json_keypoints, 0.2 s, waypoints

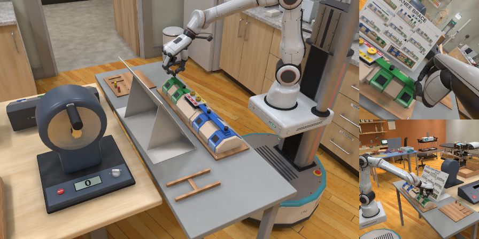R 563 -247 110, 11 3 -99, 99 13 12, 0, tips 25 51 155, 26 80 157, 9 63 92, -14 60 82, -31 58 74. Base. Camera 1107 1013 825, -34 -73 -59, -91 41 2
{"arm": {"points": [549.5, -249.9, 229.0, 553.5, -247.9, 108.7, 573.2, -245.3, 111.0], "thumb": [24.5, 50.7, 154.7], "index": [25.8, 79.9, 157.1], "middle": [9.3, 62.7, 92.0], "ring": [-14.0, 60.0, 81.9], "little": [-30.6, 58.1, 74.5]}, "base": [0.0, 0.0, 0.000]}

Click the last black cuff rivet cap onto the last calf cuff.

{"arm": {"points": [550.9, -249.1, 224.4, 553.6, -247.2, 104.0, 573.5, -244.7, 106.2], "thumb": [24.7, 54.1, 152.9], "index": [26.4, 75.7, 154.9], "middle": [9.3, 63.3, 91.6], "ring": [-14.1, 60.1, 81.2], "little": [-30.5, 58.6, 74.1]}, "base": [0.1, 0.0, 0.000]}
